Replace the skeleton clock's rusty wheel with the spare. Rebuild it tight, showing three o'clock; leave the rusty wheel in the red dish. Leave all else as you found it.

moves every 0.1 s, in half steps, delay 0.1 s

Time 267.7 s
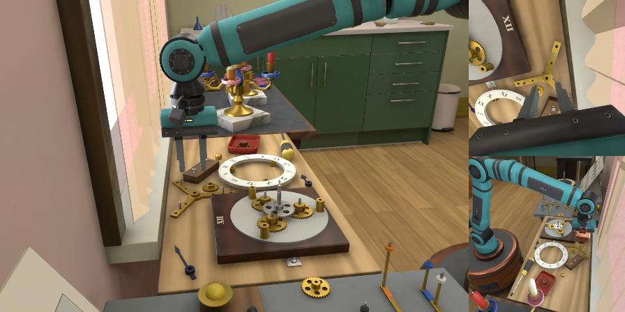C523 R476588436500600500400500490033

R502532500
R502546500
R502550500
R502550500
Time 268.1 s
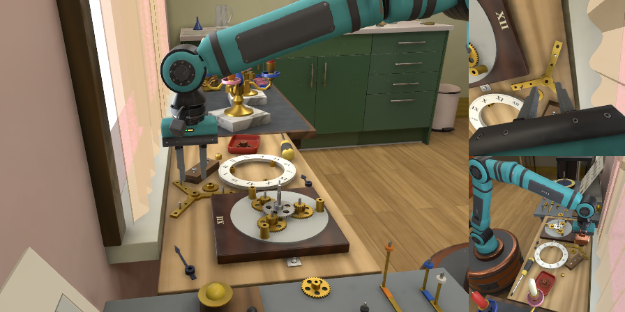C523 R476595436500600500400500490033

R502546500
R502534502
R502520502
hold
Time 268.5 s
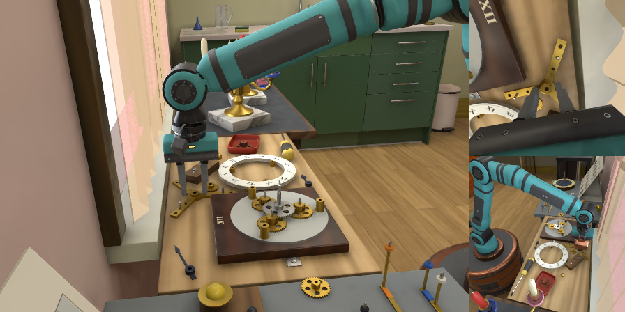C523 R476602436500600500400500490033

hold
hold
R502496500500498500467
hold
hold
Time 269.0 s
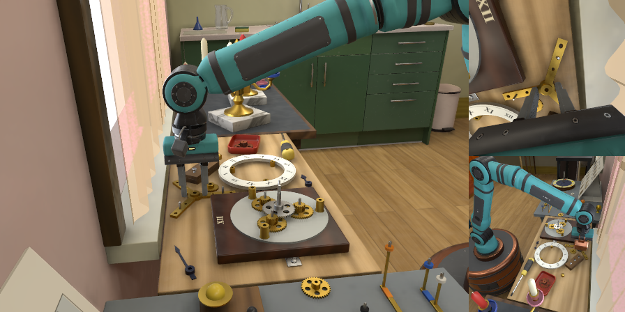C523 R476603436500600500401500490022

hold
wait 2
R502484500
R502468502
R502452502
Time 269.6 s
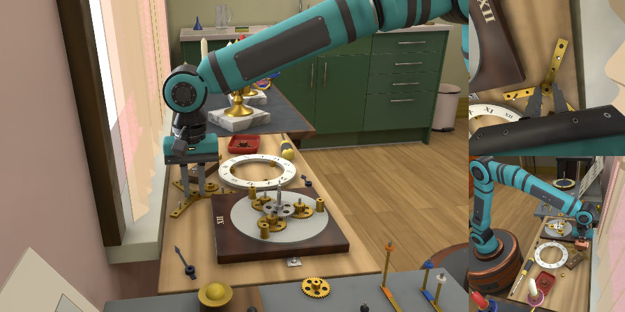C523 R476602436500600500401500489021

R504442502
R504432498
R511424495
R524412486
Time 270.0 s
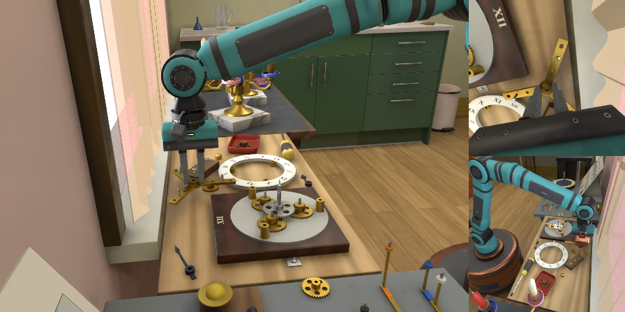C523 R476594436500600500401500489021

R541410476
R563422460
R582442446
R595468438
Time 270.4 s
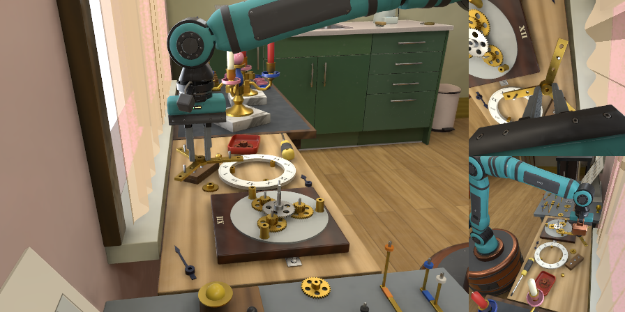C523 R484578431500600500401500489021

R599484434
R599494436
R597498438
R589498443
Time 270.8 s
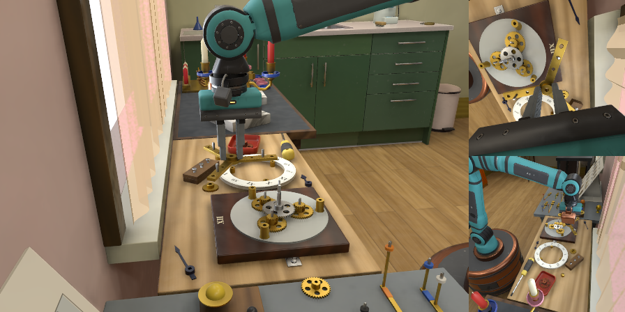C523 R502575419500600501401500489021

R580498450
R567498459
R554500468
R537504478
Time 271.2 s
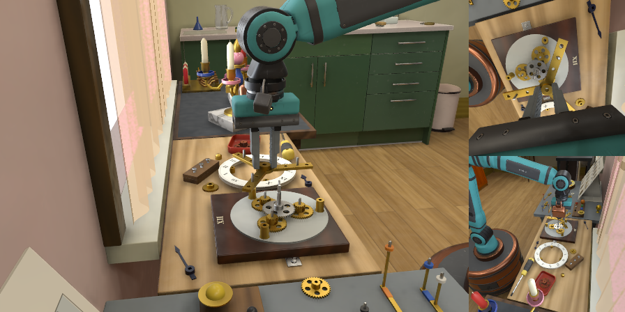C523 R515576410500600500401500489021

R524508486
R511506495
hold
hold
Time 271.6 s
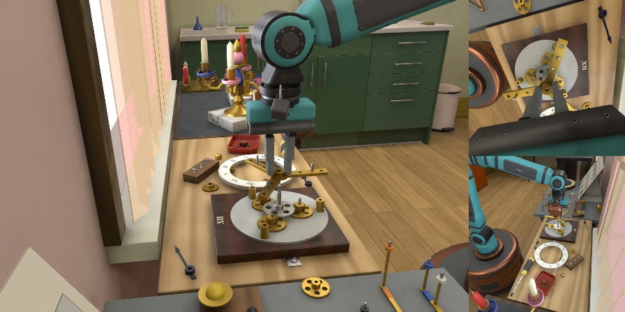C523 R519577408500600500401500489021

hold
R504504500
R504514500
R504522500
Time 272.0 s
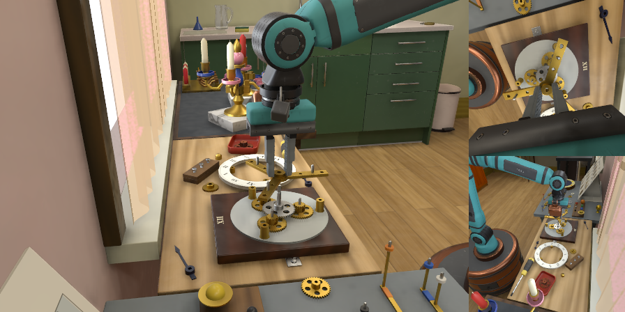C523 R519578408500600500401500489021

R502522500
R502512500
hold
hold
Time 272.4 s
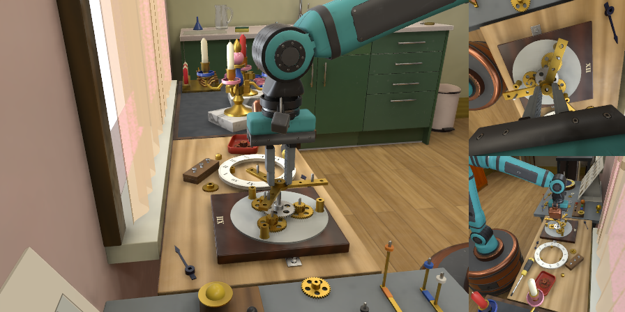C523 R519582408500600500401500489021

R502496502
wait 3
R502506500
R502518500
R502528500
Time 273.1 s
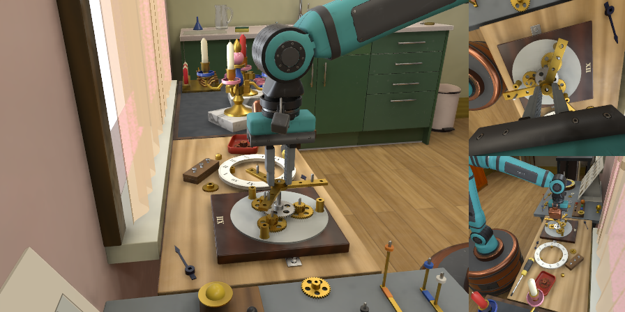C523 R519583408500600500401500489021

R504528502
R502522502
R502516502
R502514500
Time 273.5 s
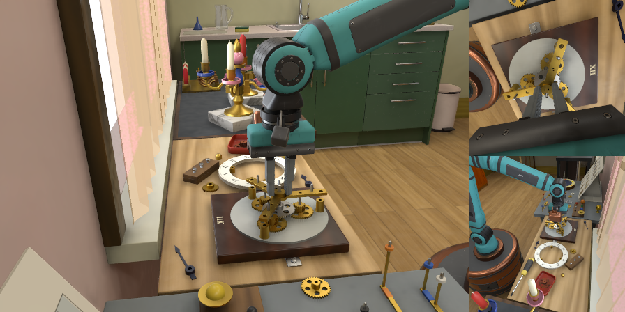C523 R519589408500600500401500489021

R502512500
hold
hold
R502498502
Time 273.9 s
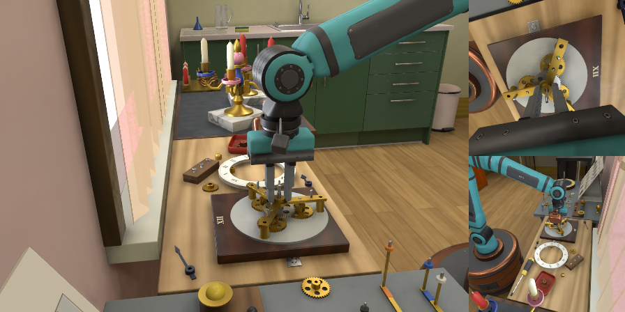C523 R519591408500600500401500489021

hold
hold
R502498500500500500512
hold
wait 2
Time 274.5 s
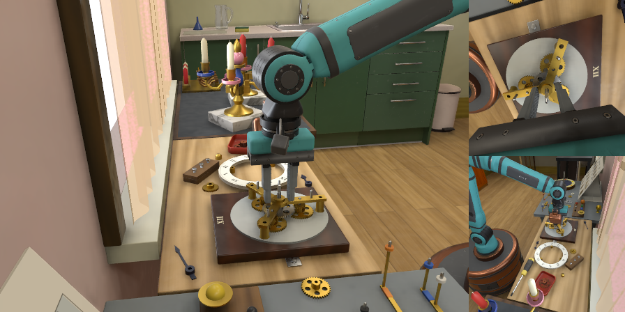C523 R519591408500600500401500489033

hold
R502498502
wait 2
R504486500
R504474500
R502460500
R502454502
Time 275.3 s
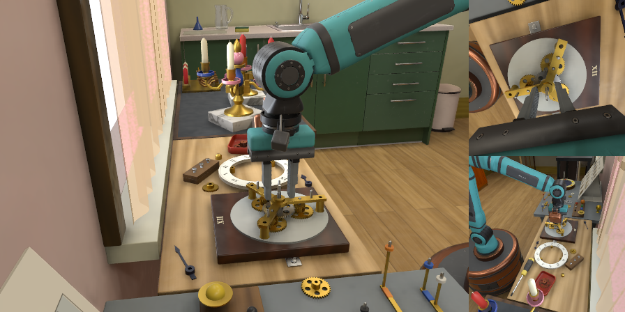C523 R519588408500600500401500489033

R502450502
R500450504
R486458521500496500500
R467468541500490500486
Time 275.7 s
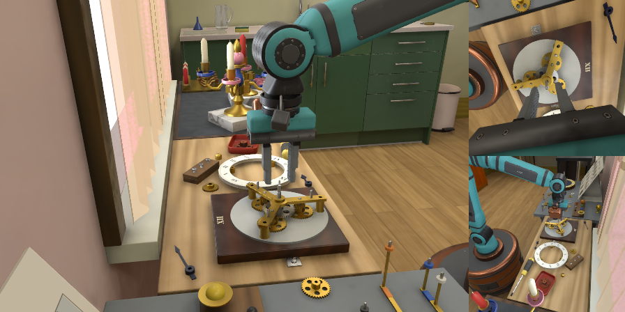C523 R519580408500600500401500489033

R446480564500486500500
R433488580500482500500
R425494590500482500500
R422496591500480500500
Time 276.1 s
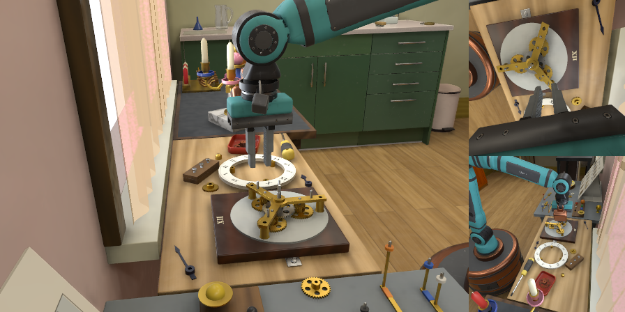C523 R509577419500600500402500480019

R422498594500480502500
R421498594500480502500
R421496594499480502500
R420498592502480501500
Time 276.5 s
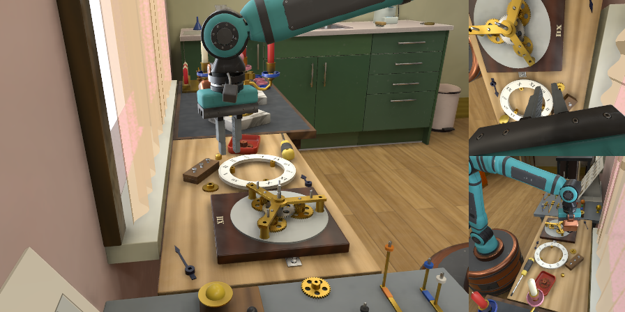C523 R492577438500600499406500467019

R424506590502480501500
R428516586502482501500
R438532574499484502500
R452546557499486502500
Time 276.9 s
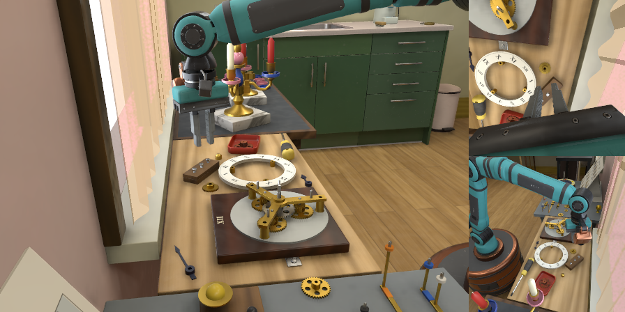C523 R479580453500600500410500456019

R470554539500488500500
R484552521502490501500
R494542511502492501500
R500530504
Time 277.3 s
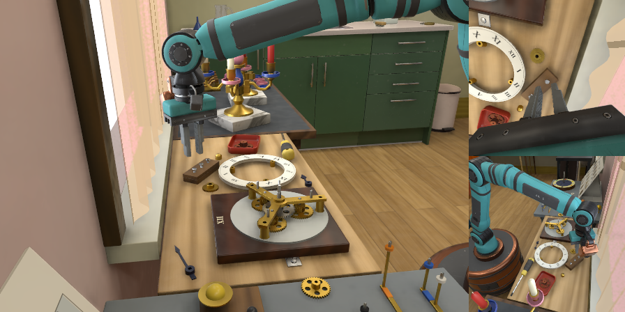C523 R475589458500600500413500450019

R502516501
R502506501500498500500
hold
hold
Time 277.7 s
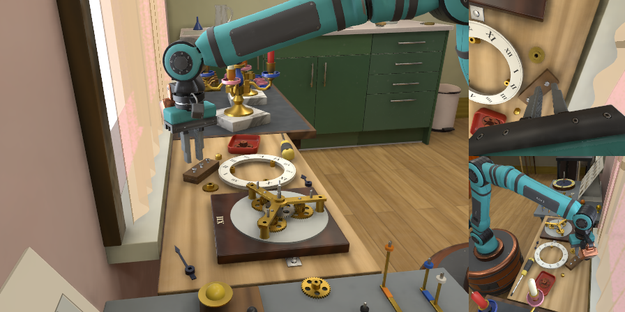C523 R475592459500600500414500449019

hold
R501518498
R501536498
R501538498
R502522501
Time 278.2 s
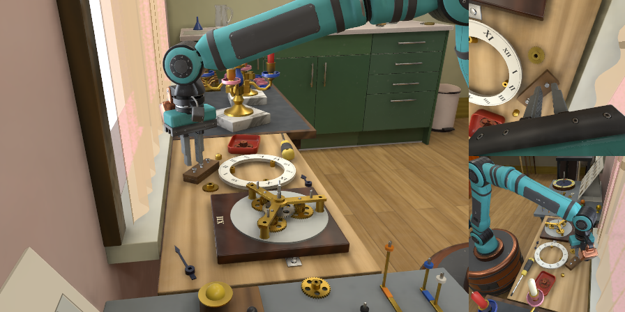C523 R474596458500600500414500448019

hold
hold
hold
R502498501500500500481
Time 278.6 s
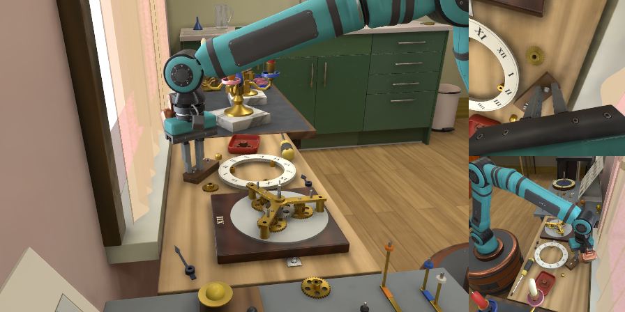C523 R474598458500600500414500448019

hold
hold
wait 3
R503488499
R503480499
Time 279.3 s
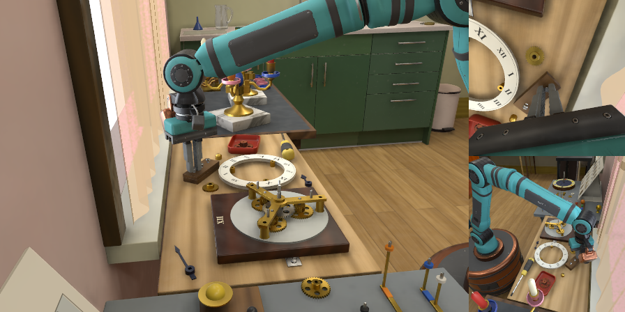C523 R474598458500600500414500448009

R503468499
R503462499
R508446495499490502500
R519434488500474500500
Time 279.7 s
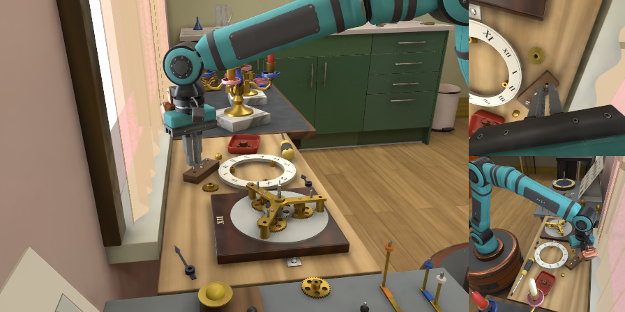C523 R475592458500600500415500447009

R542430470500450500500
R567440452500426500500
R585458437500406500500
R589476434500392500500
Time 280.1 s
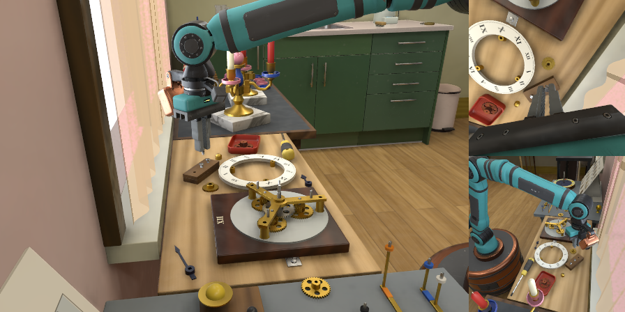C523 R485581451500600500443500418009

R586492435500386500500
R582498440498384501500
R577498445498384501500
R572496449498384500500
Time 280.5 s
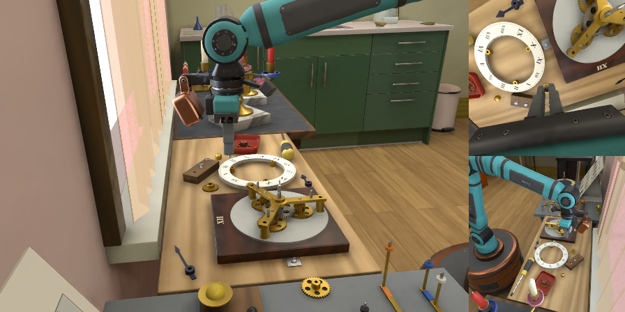C523 R499581440499600500511500401009

R568496449500384498500
R567496451501384498500
R565498452500382500500
R563498457498382499500
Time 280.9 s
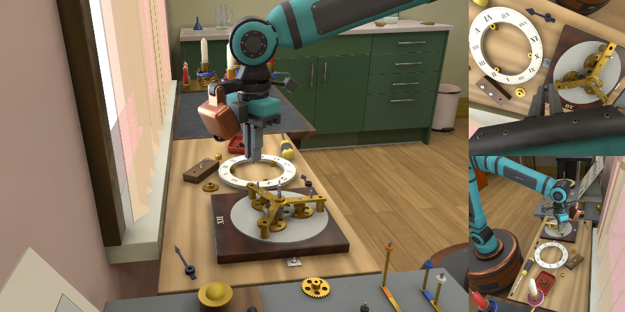C523 R511581431500600501574501433009

R560498456499384499500
R557496459499384498500
R557496459500384500500
R556496461500384500500
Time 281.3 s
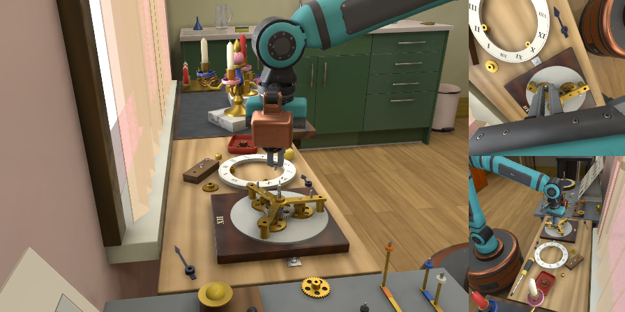C523 R521580423500600500600500500009

R554498462500384500500
R554500461500384500500
R553502462498382499500
R552506464498384499500
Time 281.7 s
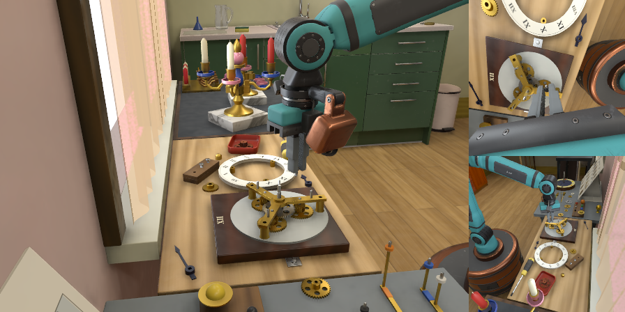C523 R531581416499600500575501566009

R548512467501386499500
R542518470502392499500
R529522478500412500500
R517522488500440500500
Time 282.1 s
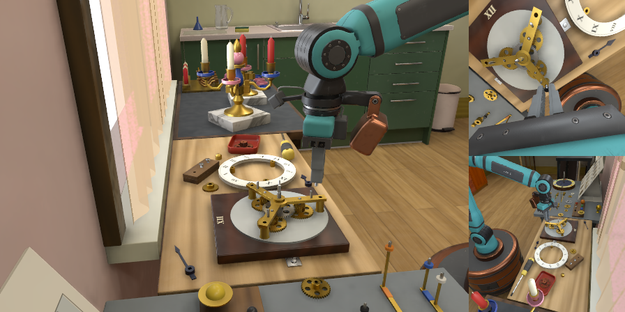C523 R538584410500600500518500598009

R508514497500468500500
R504506500
hold
hold
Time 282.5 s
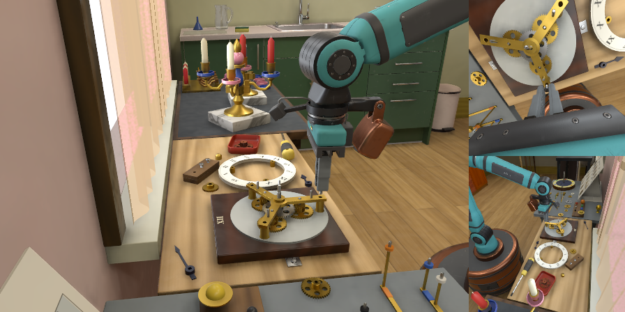C523 R539586410500600500504500600009

R502500502
R502504502
R502508502
R502508500
R502506500
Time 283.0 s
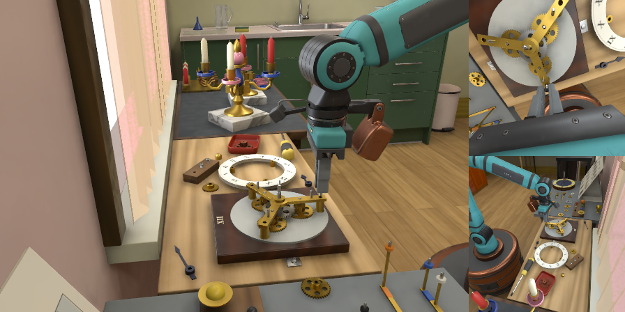C523 R539588410500600500504500600009

R502506500
hold
hold
hold
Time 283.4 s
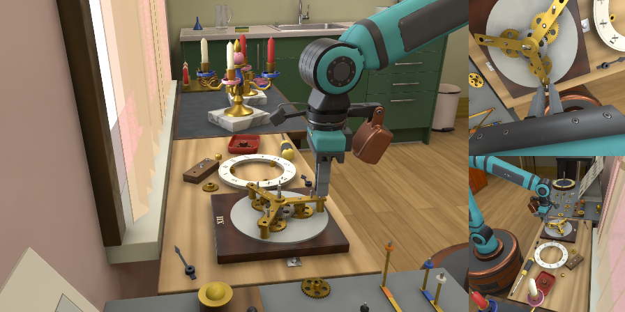C523 R539589410500600500504500600009

R502504502
R502510502
hold
hold
hold
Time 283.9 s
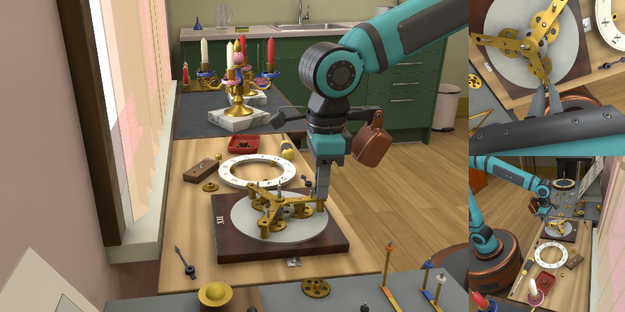C523 R539590410500600500504500600009

R502500502498500500510
R502500502498500500507
hold
hold
hold
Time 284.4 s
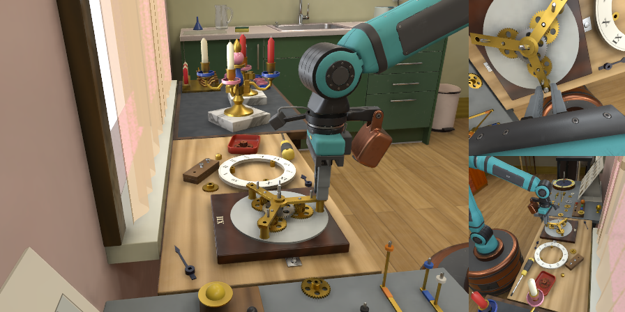C523 R539591410500600500504500600016

hold
R502488500
R502480500
hold
R502488500
hold
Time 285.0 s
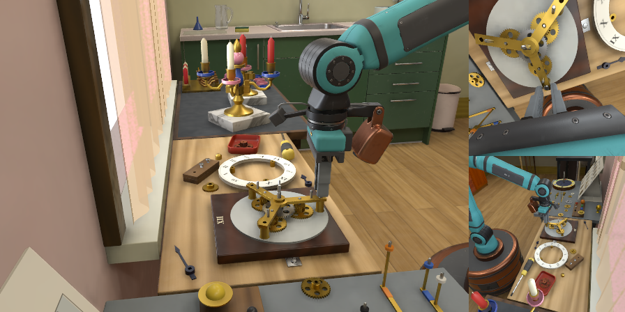C523 R539589410500600500504500600016

hold
hold
R500498500500500500484
R500500502
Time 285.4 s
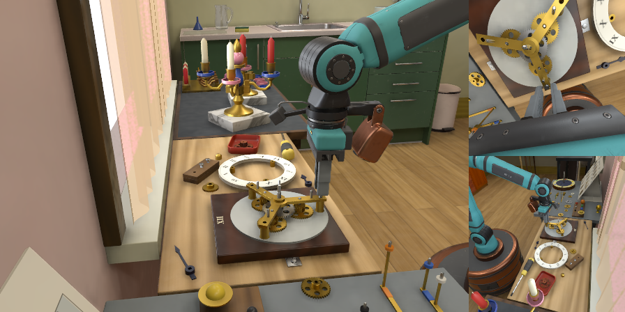C523 R539588410500600500504500600011

R500508502
R502514502500508500500
R502512500500546500500
R502510500500590500500
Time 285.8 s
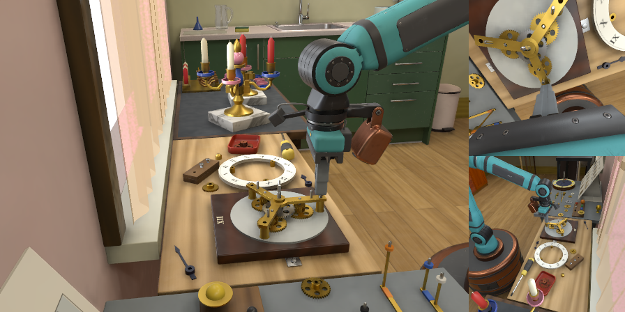C523 R539589410500600500512500599000

R502510500500620500500
R502510499500632500500
R502510499500634500500
R503510500500634500500
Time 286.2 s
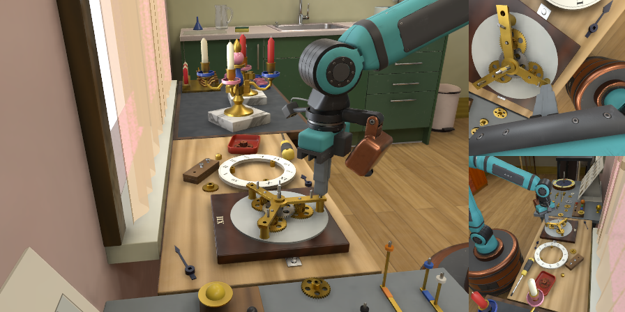C523 R539589410500600500578500563000

R503510500500634500500
R503510499500634500500
R502510501498636499500
R502510500498636500500
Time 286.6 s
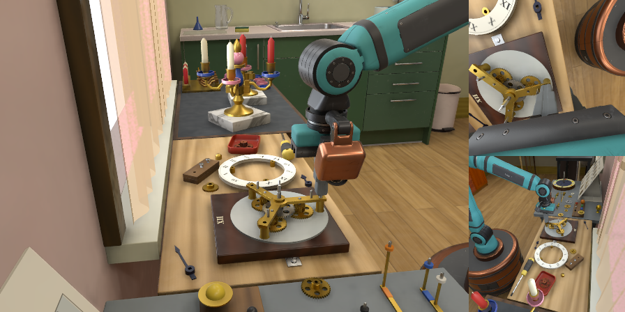C523 R539589410500600500599500485000

R500510500500636502500
R500510500501634502500
R500510500501634502500
R500510500500634500500
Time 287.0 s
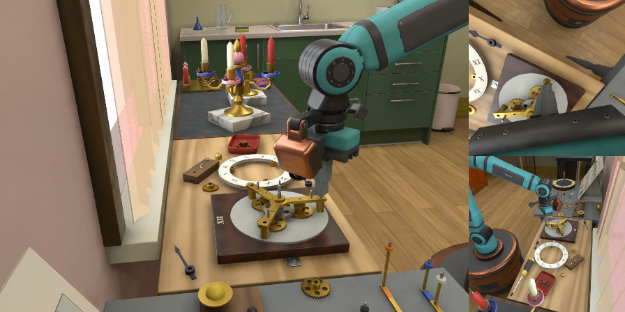C523 R539589410500600500556500417000

R500510500500634500500
R502510501500634500500
R502510502500634500500
R500510502502634500500
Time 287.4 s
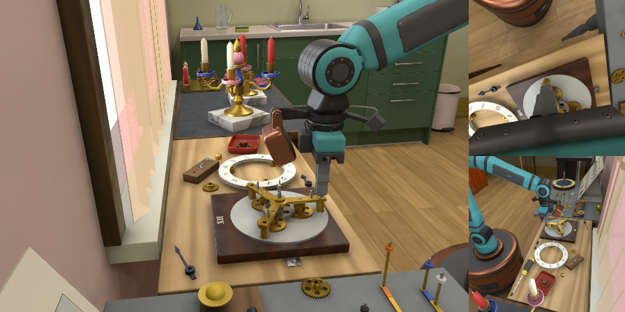C523 R539589409500600499477499403000

R500510502502634500500
R501510502503636501500
R501510502501636502500
R502510501500634500500
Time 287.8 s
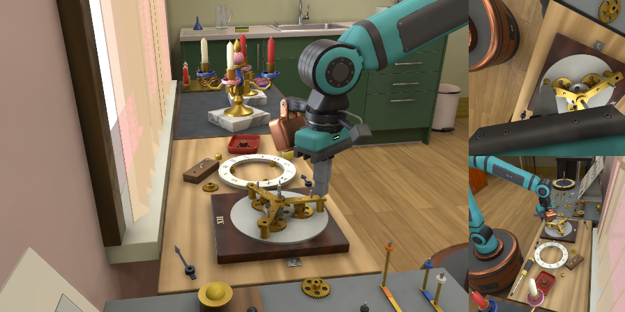C523 R539589409500600500412500452000

R502510501500634500500
R501510502501634498500
R502510502500634498500
R502510502500634498500
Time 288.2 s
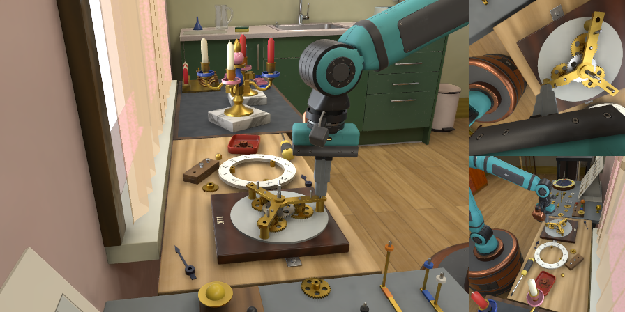C523 R539589409500600499405500532000

R503510501500634500500
R503510501502628499500
R503510500501590499500
hold
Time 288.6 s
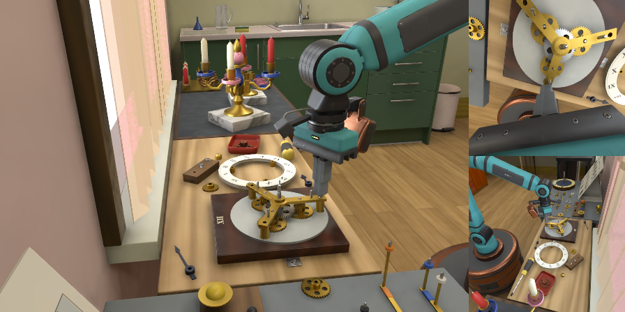C523 R539589410500600500453500588000

hold
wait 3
R504500502
R504492502500494500500
R504490502500456500500
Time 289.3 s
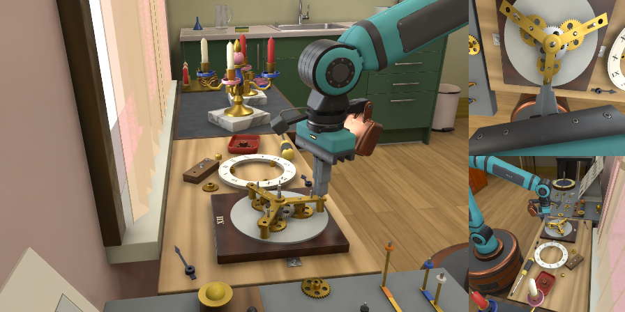C523 R539589410500600500458500591000

R502490501500410500500
R503494499500380500500
R503496500500370500500
R503498500498368501500
